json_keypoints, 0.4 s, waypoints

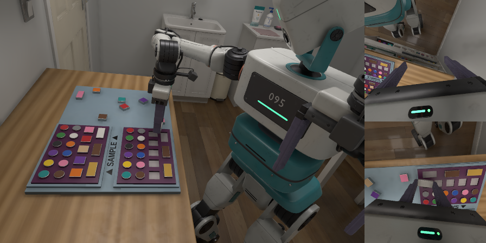R 324 -272 62, 1 -1 -100, 63 78 0, 51. L 320 220 264, 0 0 -100, 0 100 0, 128. Base. Camera 690 287 562, -53 -62 -58, -82 55 15
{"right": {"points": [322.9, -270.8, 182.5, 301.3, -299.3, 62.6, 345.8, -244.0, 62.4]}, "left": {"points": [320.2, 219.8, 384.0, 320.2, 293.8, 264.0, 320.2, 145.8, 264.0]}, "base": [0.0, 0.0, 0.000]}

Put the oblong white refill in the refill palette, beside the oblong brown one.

{"right": {"points": [310.9, -246.5, 169.0, 297.3, -273.7, 49.0, 325.4, -219.5, 49.0]}, "left": {"points": [320.5, 220.0, 383.9, 320.5, 293.9, 263.8, 320.5, 145.9, 263.9]}}
